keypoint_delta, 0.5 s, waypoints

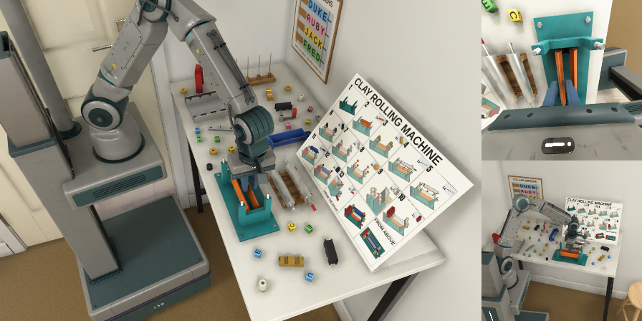R 23 727 619, -2 100 9, -95 1 -32, 17. Camera 796, 0 72 70, 100 0 0

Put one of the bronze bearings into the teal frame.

R502481497514500506486500490
